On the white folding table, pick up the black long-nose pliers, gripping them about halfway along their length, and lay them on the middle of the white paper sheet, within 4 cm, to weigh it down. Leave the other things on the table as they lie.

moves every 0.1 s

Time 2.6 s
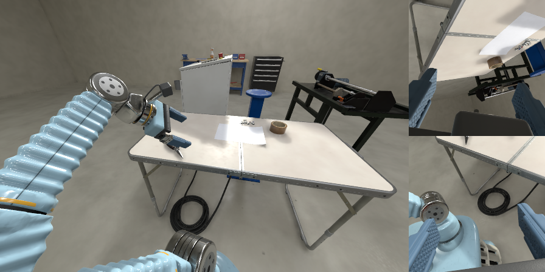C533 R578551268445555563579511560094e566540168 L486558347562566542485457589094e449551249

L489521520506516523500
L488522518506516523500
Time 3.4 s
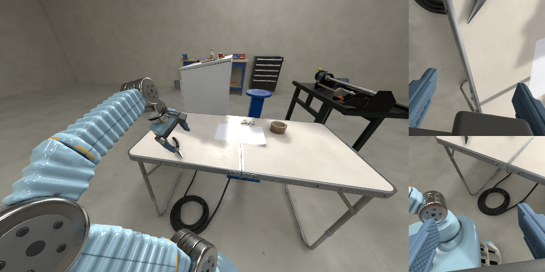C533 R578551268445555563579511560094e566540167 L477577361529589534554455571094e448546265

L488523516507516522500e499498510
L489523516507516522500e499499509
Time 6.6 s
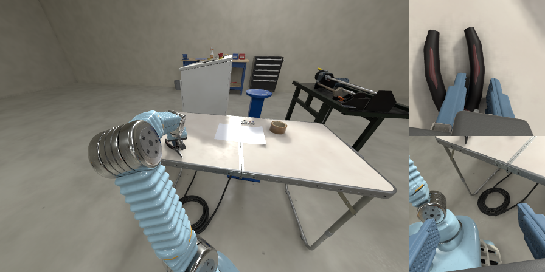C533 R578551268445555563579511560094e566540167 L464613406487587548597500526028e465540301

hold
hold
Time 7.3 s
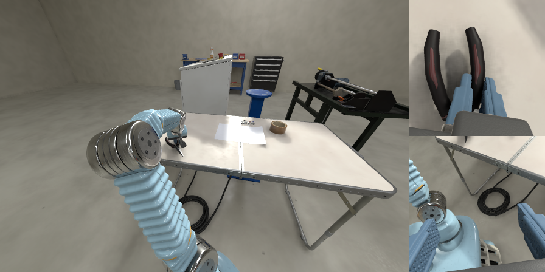C533 R578551268445555563579511560094e566540167 L465609406487587548597500526015e464540300

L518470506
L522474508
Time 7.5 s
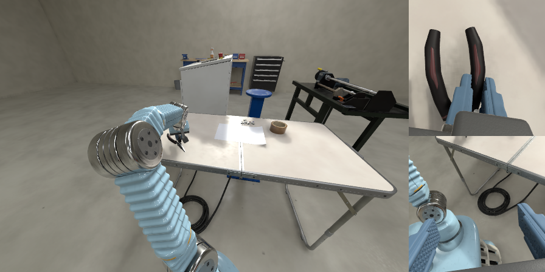C533 R578551268445555563579511560094e566540167 L467604407487587548597500526015e465540301

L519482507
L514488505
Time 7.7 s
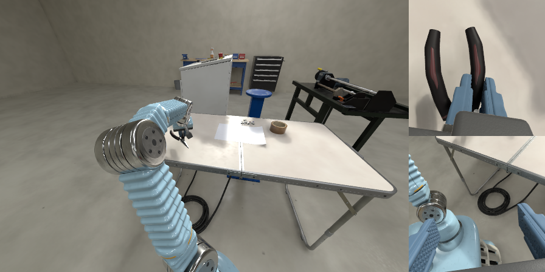C533 R578551268445555563579511560094e566540167 L473599409487587548597500526015e467539302

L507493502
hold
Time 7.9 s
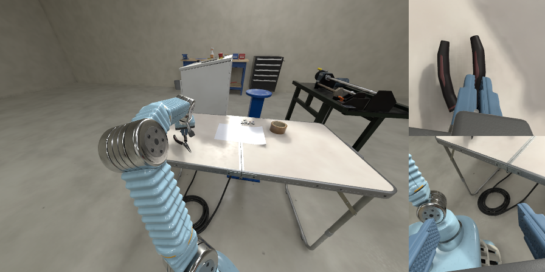C533 R578551268445555563579511560094e566540167 L474598410487587548597500526007e467539303

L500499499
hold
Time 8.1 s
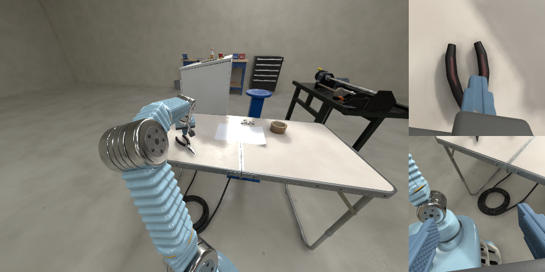C533 R578551268445555563579511560094e566540167 L475598410487587548597500526000e467539303

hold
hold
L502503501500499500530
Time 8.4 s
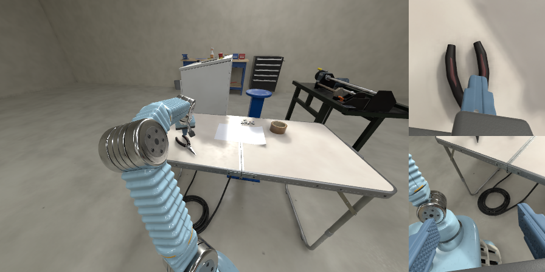C533 R578551268445555563579511560094e566540167 L475598410487587548597500526000e467539303

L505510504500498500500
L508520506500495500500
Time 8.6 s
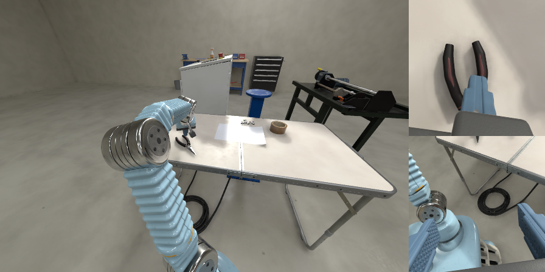C533 R578551268445555563579511560094e566540167 L476600411487587548596500527000e469539304

L507525506501494500500
L505524504501495500500
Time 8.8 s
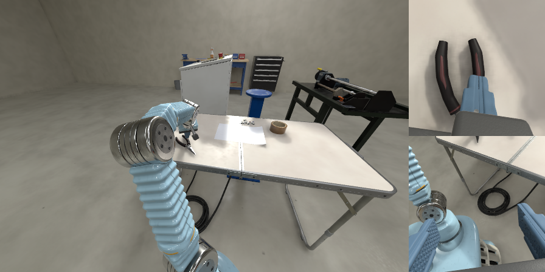C533 R578551268445555563579511560094e566540167 L477604412485587547595500530000e471540307

L502518501
L500512499500499500500
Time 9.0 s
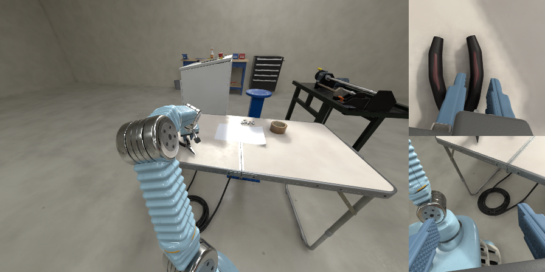C533 R578551268445555563579511560094e566540167 L478610413483586547594500533030e472540308

L499509499
L499505499
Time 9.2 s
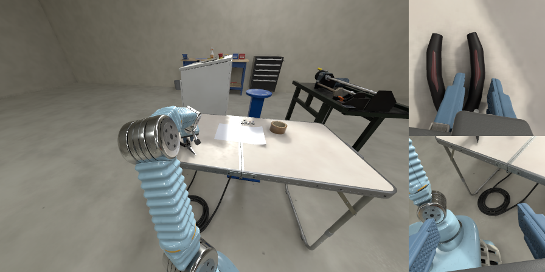C533 R578551268445555563579511560094e566540167 L478612413483587547594500533030e473540309

L500501499
hold
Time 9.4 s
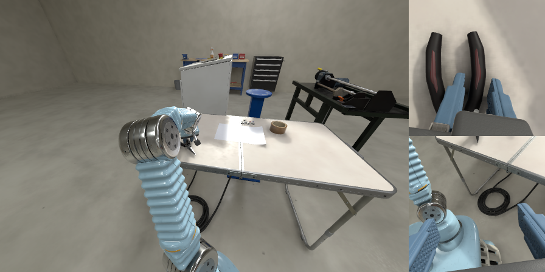C533 R578551268445555563579511560094e566540167 L478613413483587547594500534030e473540309

hold
L500498499500500500470
hold
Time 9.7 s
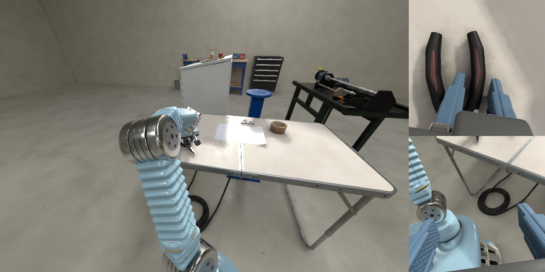C533 R578551268445555563579511560094e566540167 L478613413483587547594500534027e473540309

hold
hold
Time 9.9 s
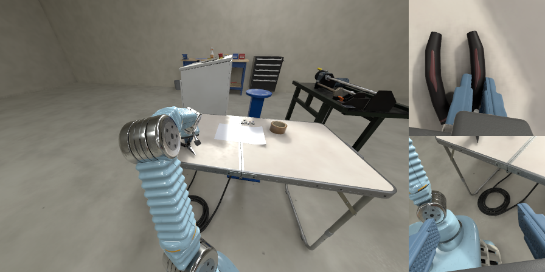C533 R578551268444555563579511560094e566540167 L478613412483587547594500534015e473540309

hold
L500493499
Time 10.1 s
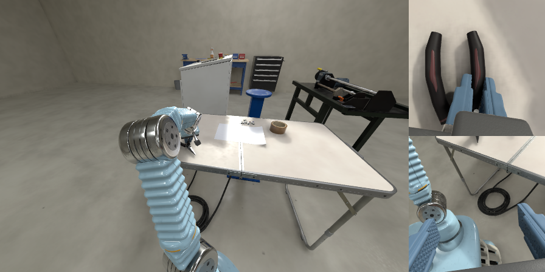C533 R578551268445555563579511560094e566540167 L478613412483587547594500534015e473540309

L501487500
L506477502
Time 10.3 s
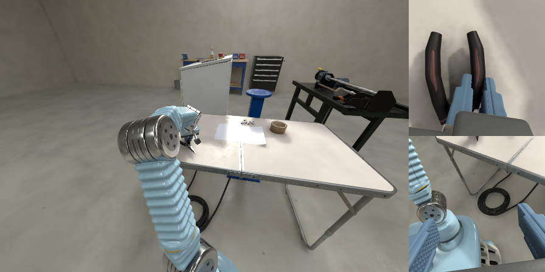C533 R578551268445555563579511560094e566540167 L478611412483587547594500534015e473540309

L512471504
L519471506
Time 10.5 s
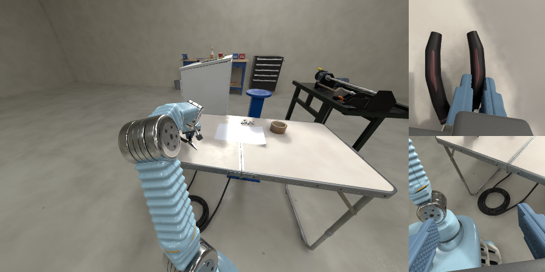C533 R578551268445555563579511560094e566540167 L481605414483587547594500533015e473540309

L522475507
L519482506
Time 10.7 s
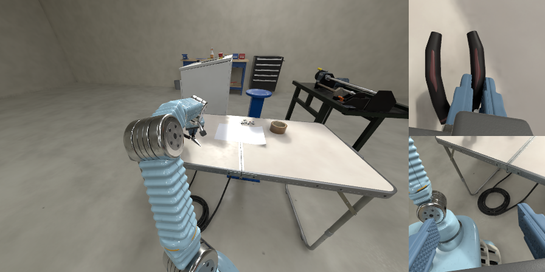C533 R578551268445555563579511560094e566540167 L484601415483587547594500534015e475540310

L514487504
L507493502
